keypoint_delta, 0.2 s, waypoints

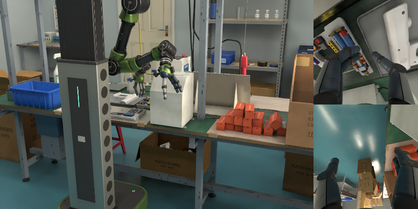R 76 474 1743, 26 95 -16, 52 0 85, 126, tips 0 -75 146, 12 74 147, -12 74 147. L -130 651 2376, 0 100 -1, -61 1 79, 27, tips 0 23 146, 12 -21 146, -12 -21 146. Base. Camera 1468, 0 29 96, 100 1 0

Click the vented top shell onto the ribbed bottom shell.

R500500500 L478502522502497508477501504t500500500i500500500m500500500
